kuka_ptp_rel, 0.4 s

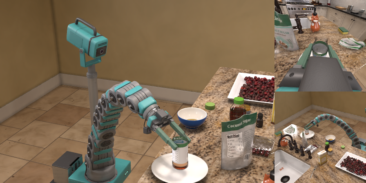R joints 42 11 1 6 16 20 -15, 653 -462 1042, 82 -43 -37, -46 -89 -1, 53. Torso joints 193. Camera 1017 -1614 1755, -38 84 -40, 92 40 -3

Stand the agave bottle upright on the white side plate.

PTP_REL {A1 -0.34, A2 -0.60, A3 0.14, A4 1.32, A5 0.20, A6 -1.13, A7 -1.07}
GRIP(47.4)
